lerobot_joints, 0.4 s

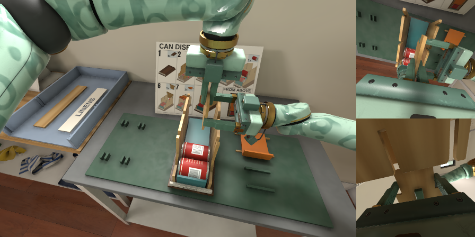R joints 87 44 -96 101 -3 41 56, 478 -4 224, -3 100 1, -100 -3 -1, 91. L joints 116 11 -91 86 145 -115 115, 476 5 258, 0 1 -100, 3 -100 -1, 6. Torso joints 291. Base. Camera 164 16 507, 67 14 -73, 20 -98 0
{"right_j1.pos": 86.7, "right_j2.pos": 43.8, "right_j3.pos": -96.4, "right_j4.pos": 101.0, "right_j5.pos": -2.9, "right_j6.pos": 40.9, "right_j7.pos": 55.5, "right_grip.pos": 83, "left_j1.pos": 116.4, "left_j2.pos": 11.3, "left_j3.pos": -91.2, "left_j4.pos": 86.4, "left_j5.pos": 144.6, "left_j6.pos": -114.7, "left_j7.pos": 114.8, "left_grip.pos": 6, "t1.pos": 291.0, "forward.pos": 0.0, "left.pos": 0.0, "turn_left.pos": 0.0}

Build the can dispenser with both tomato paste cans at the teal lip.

{"right_j1.pos": 86.7, "right_j2.pos": 43.9, "right_j3.pos": -96.3, "right_j4.pos": 101.2, "right_j5.pos": -2.8, "right_j6.pos": 40.7, "right_j7.pos": 55.6, "right_grip.pos": 100, "left_j1.pos": 116.4, "left_j2.pos": 11.4, "left_j3.pos": -91.2, "left_j4.pos": 86.4, "left_j5.pos": 144.6, "left_j6.pos": -114.7, "left_j7.pos": 114.8, "left_grip.pos": 0, "t1.pos": 291.0, "forward.pos": 0.1, "left.pos": 0.0, "turn_left.pos": 0.0}
